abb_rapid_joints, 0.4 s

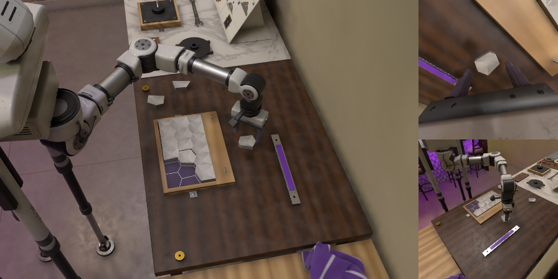R joints -59 92 91 91 88 89 90, 778 129 52, 0 0 -100, -85 53 0, 72. Torso joints 637. Base. Camera 574 -752 1154, 5 62 -78, 100 -8 0
MoveAbsJ [-59.2,92.2,90.9,91.4,87.8,89.0,90.0], vmax, fine, tool0;
g_MoveTo 71.6;
Set_torso [637.0];
Set_base [0.0,0.0,0.0];

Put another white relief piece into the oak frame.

MoveAbsJ [-59.1,91.9,91.3,91.3,88.2,88.7,89.9], vmax, fine, tool0;
Set_base [-0.1,0.2,0.0];
